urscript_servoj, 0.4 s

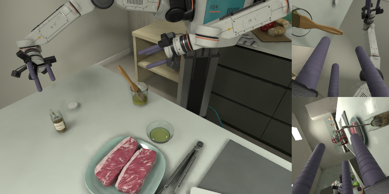R joints 150 69 -42 48 93 -105 -25, 504 -818 199, 87 45 -21, 7 -52 -85, 60. L joints 112 -7 70 82 11 -30 51, 433 -418 240, -28 -86 -44, 36 -51 78, 60. Torso joints 776. Camera 1144 -453 620, -77 3 -63, 6 100 -2
servoj([2.6252, 1.2033, -0.7272, 0.8434, 1.6237, -1.8266, -0.4385]) # right
rq_move(123) # right
servoj([1.9615, -0.1304, 1.2293, 1.4260, 0.1838, -0.5265, 0.8963]) # left
rq_move(124) # left
set_torso([0.776])

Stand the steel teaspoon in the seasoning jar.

halt
